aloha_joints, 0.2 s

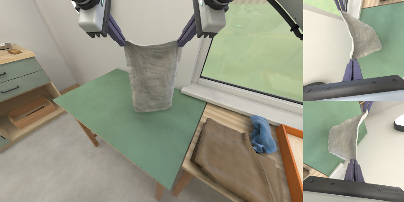R joints 102 31 -62 91 -111 90 -43, 610 -113 427, 68 19 -70, 70 9 71, 3. L joints 113 34 -78 91 -101 81 -41, 610 111 427, 68 -20 -70, -70 9 -71, 3. Torso joints 293. Base. Head 0 41. Camera 154 0 530, 75 0 -66, 0 -100 0
[1.965, 0.590, -1.361, 1.589, -1.768, 1.410, -0.707, 0.02, 1.776, 0.539, -1.090, 1.596, -1.930, 1.575, -0.757, 0.02, 0.293, 0.000, 0.000, 0.000, 0.001, 0.720]

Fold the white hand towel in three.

[1.941, 0.550, -1.370, 1.488, -1.795, 1.367, -0.745, 0.00, 1.767, 0.502, -1.104, 1.490, -1.959, 1.523, -0.798, 0.00, 0.293, 0.000, 0.000, 0.000, 0.001, 0.720]
